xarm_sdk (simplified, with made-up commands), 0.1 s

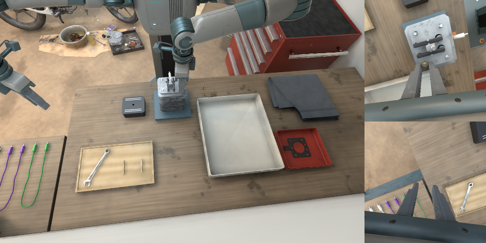R 559 -510 226, 0 0 -100, 52 85 0, 33. L 510 23 185, 0 0 -100, -99 15 0, 18. Base. Camera 973 -44 813, -43 7 -90, 12 99 2
right.set_servo_cartesian([558.8, -510.4, 226.5, -179.9, 0.1, 148.7])
right.set_gripper_position(220)
left.set_servo_cartesian([510.2, 22.9, 185.2, -179.9, 0.0, -98.9])
left.set_gripper_position(120)
base.move(0.0, 0.0, 0.0)

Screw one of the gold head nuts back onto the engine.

left.set_servo_cartesian([505.3, 22.5, 185.5, -179.9, 0.1, -61.4])
base.move(-0.1, -0.2, 0.0)
